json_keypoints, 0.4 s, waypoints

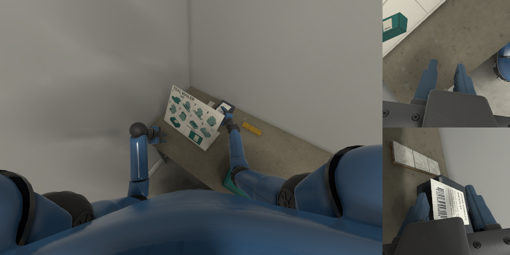R 699 -272 98, 94 13 -30, 33 -34 88, 57. L 467 138 156, 26 -35 -90, -96 1 -28, 28. Base. Camera 98 -5 858, 53 -4 -85, -7 -100 0
{"right": {"points": [585.5, -287.9, 134.1, 686.1, -259.0, 64.0, 711.4, -284.7, 131.5]}, "left": {"points": [436.7, 179.1, 264.7, 444.4, 137.8, 149.8, 490.4, 137.4, 163.0]}, "base": [0.0, 0.0, 0.000]}

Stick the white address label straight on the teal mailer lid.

{"right": {"points": [590.2, -287.2, 131.9, 697.4, -265.1, 79.5, 709.5, -277.3, 111.6]}, "left": {"points": [437.0, 179.1, 264.6, 444.7, 137.8, 149.7, 490.6, 137.4, 162.9]}, "base": [-0.1, -0.1, 0.000]}
